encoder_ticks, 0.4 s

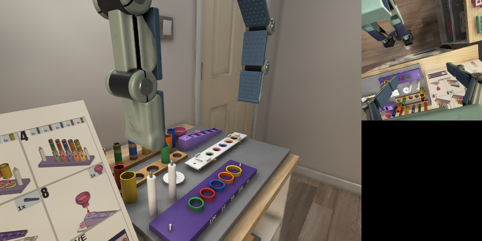R joints -47 6 -10 106 1 68 37, 352 252 292, 0 0 -100, 0 100 0, 138. Torso joints 341. Base. Camera 260 398 345, 63 -71 -32, -75 -66 -1
1512,2115,1938,3255,2060,2822,2470,138,341,0,0,2048

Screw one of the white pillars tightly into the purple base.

1510,2112,1939,3258,2058,2822,2473,138,341,65,-15,2042
